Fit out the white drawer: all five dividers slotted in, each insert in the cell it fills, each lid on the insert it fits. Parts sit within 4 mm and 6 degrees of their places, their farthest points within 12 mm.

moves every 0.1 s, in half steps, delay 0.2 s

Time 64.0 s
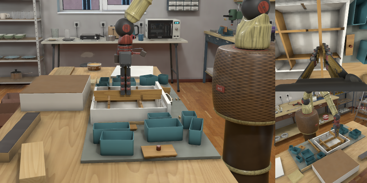C515 R487594598501600500506500400009e553444614

R502494502
hold
hold
hold
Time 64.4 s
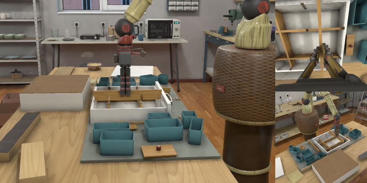C515 R486594598501600500506500400009e553444614

hold
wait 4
R502502502500498502500
R500508502
R502518502500500502500
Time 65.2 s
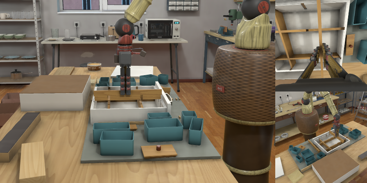C515 R486594598501600500506500400009e553444614

R500526502
R502530502
R502526502
R502514500
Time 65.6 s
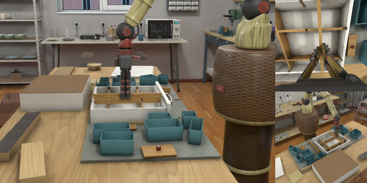C515 R486600599501600500506500400009e551448613

hold
hold
hold
R502496502
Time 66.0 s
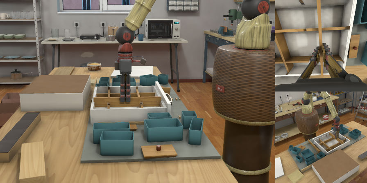C515 R486602599500600500506500400009e551449613

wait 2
R502506500
R502514500
R502518502
R502514502
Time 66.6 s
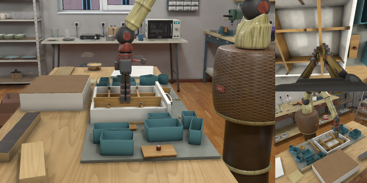C515 R486603599500600500506500400009e550451613

hold
hold
hold
hold
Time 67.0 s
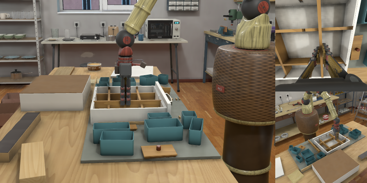C515 R486606599500600500506500400009e549452613

hold
hold
R502508500
R502518500
R502522502
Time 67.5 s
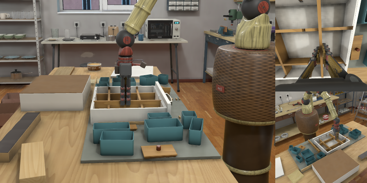C515 R486607599500600500506500400009e549453613

R502516502
R504508501
hold
hold
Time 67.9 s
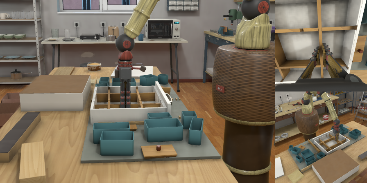C515 R486610599501600500506500400009e548456612

hold
hold
hold
R502496502
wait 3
R502496500500500500510
R502496500500500500508
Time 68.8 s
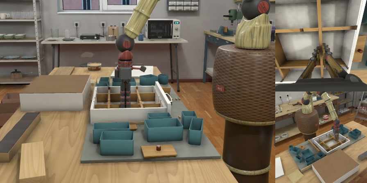C515 R486610599500600500506500400009e548456612

hold
hold
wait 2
R502492502
R502478502
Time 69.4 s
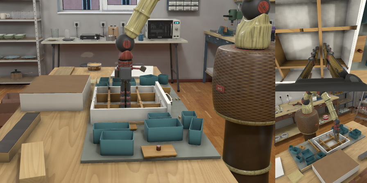C515 R486610599500600500506500400018e548456612

R504464501500504500500
R505456503500518500500
R503458506500530500505
R502460512500538500500
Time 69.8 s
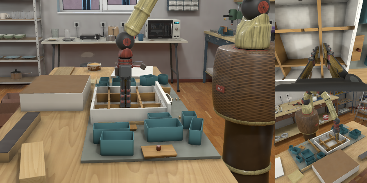C515 R487606599500600500504500400018e550451613

R503464518500540500500
R504466524500540500500
R502468528500540500500
R505472532500540500500
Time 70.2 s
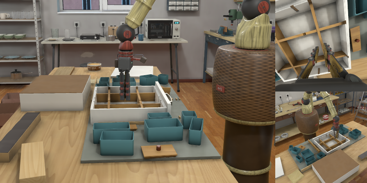C515 R487599601500600500477500403023e552446615

R505476534500540500500
R505478534500540500500
R505480536500538500500
R505482536500538500500
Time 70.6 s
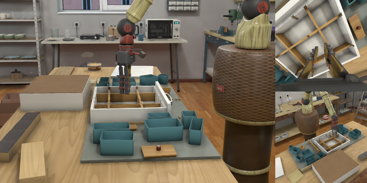C515 R487593608500600500450500413023e554442619

R506486538500540500500
R506488538500540500500
R506488538500538500500
R506488540500538500500
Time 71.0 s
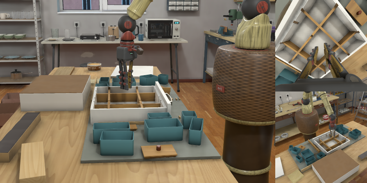C515 R488591615500600500428500431023e556439624

R506490540500540500500
R506490538502540500500
R506492538502540500500
R504492538500540502500
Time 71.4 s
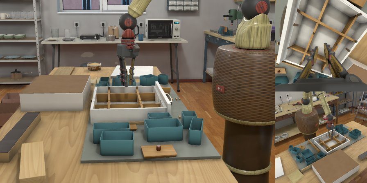C515 R489589623500600500411500454023e557438628

R506494540500540500500
R506492538500538500500
R506494538500538500500
R506494538500538500500
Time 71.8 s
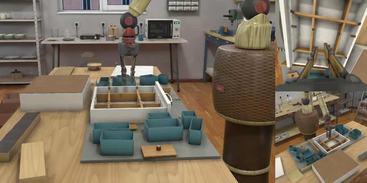C515 R490588631500600500402500481023e557437632

R508496537502540500500
R506496538502540500500
R506498538500540500500
R506498540500540500500
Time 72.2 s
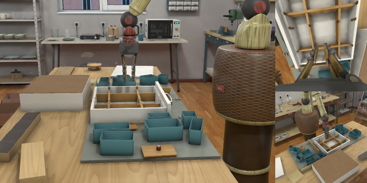C515 R490588639500600500400500510023e558437637

R508498537502538500500
R508498537502538500500
R508498537500538502500
R506500538500540502500
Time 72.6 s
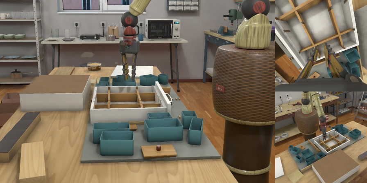C515 R491588647501600501407501537023e558437641

R506500538500540500500
R506500538500540500500
R506500538502540500500
R506500538502538500500
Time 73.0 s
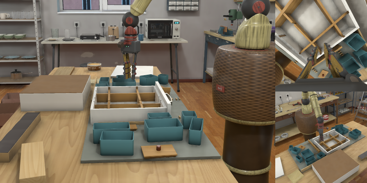C515 R492589655501600500421501562023e558437646

R506502538500538500500
R506502538500540500500
R506502538500540500500
R506504538502538500500
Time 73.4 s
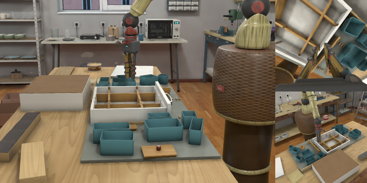C515 R493590663501600500442501581023e558439650

R507506535502538500500
R507508535500540500500
R505506534500538502500
R505508532500534502500
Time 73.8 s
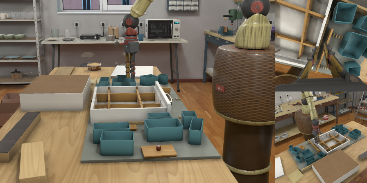C515 R493592671502600500467500595023e557441655

R506508523500528500500
R504508514500520500500
R503506506502514500500
hold
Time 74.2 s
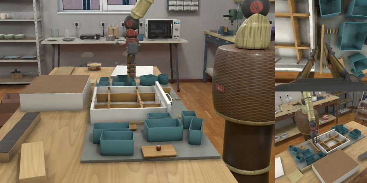C515 R494594677502600499490501599023e557443658

hold
hold
hold
hold
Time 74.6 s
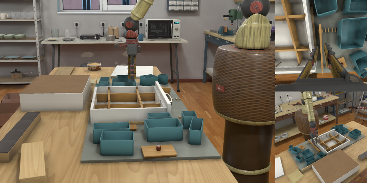C515 R494595678502600500494500600023e556443658

hold
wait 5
R522506499
R540516500
R561522503498500502500
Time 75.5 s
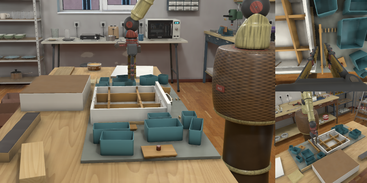C515 R495595678502600500494500600023e557443658

R567520504
R565522502
R551522502
R533522501
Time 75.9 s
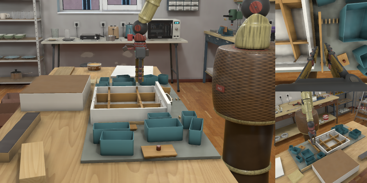C515 R508601678500600499494501600023e560442660

R516524500
R508532499
R504538499500500502500
R504532497
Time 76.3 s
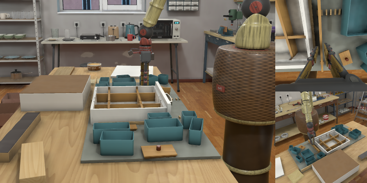C515 R512607679501600500494501600023e559445662

R502520500
hold
hold
hold
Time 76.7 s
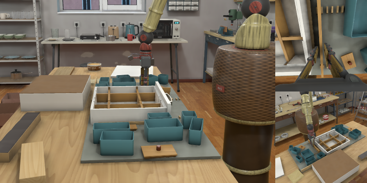C515 R512612679500600499494501600023e557449662

R502496498500500500477
hold
hold
hold
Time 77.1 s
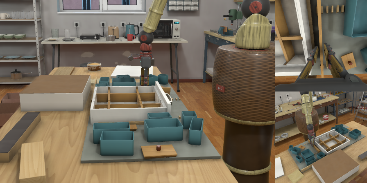C515 R512612679500600499494501600023e557449662

hold
hold
hold
hold
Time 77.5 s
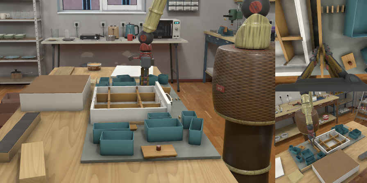C515 R512612679500600499494501600010e557449662

hold
hold
R504478499
R504456499
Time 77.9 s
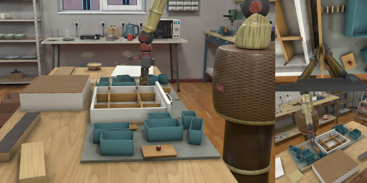C515 R512612679500600499494501600010e557449662

R501424496500496500500
R501404492500490500500
R495402483500478500500
R492414475500466500500
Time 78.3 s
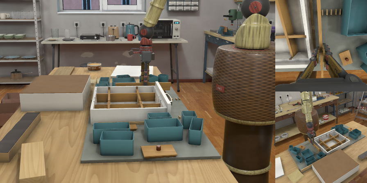C515 R512599678500600500491500600009e563439660

R490434471500462498500
R490448471500460498500
R490458471500460500500
R492462471500460500500
